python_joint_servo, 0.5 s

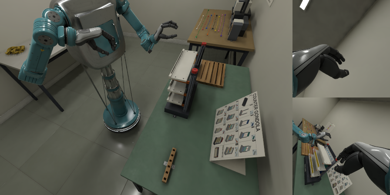R joints 38 54 -3 115 101 -73 -21, 430 -234 1318, 25 43 -87, 44 75 50, 19, tips 15 30 125, 24 64 126, 6 64 125. L joints 24 27 -48 107 -93 -67 96, 531 196 1264, 96 29 3, 4 0 -100, 31, tips 15 -24 125, 24 -70 126, 7 -70 125. Torso joints 475. Base. Camera 893 -574 1600, -43 52 -74, 81 58 -5
right.servo_j([0.656, 0.941, -0.052, 2.007, 1.767, -1.266, -0.367])
right.gripper.move(0.019)
right.move_thumb(0.015, 0.030, 0.125)
right.move_index(0.024, 0.064, 0.126)
right.move_middle(0.006, 0.064, 0.125)
left.servo_j([0.423, 0.478, -0.835, 1.864, -1.619, -1.167, 1.683])
left.gripper.move(0.031)
left.move_thumb(0.015, -0.024, 0.125)
left.move_index(0.024, -0.070, 0.126)
left.move_middle(0.007, -0.070, 0.125)
torso.move(0.475)
base.move(0.000, 0.000, 0.000)

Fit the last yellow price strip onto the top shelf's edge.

right.servo_j([0.663, 0.939, -0.058, 2.009, 1.762, -1.265, -0.362])
right.gripper.move(0.020)
right.move_thumb(0.015, 0.029, 0.125)
right.move_index(0.024, 0.065, 0.126)
left.servo_j([0.422, 0.481, -0.833, 1.863, -1.617, -1.167, 1.687])
left.move_thumb(0.015, -0.025, 0.125)
base.move(-0.005, 0.102, -0.124)
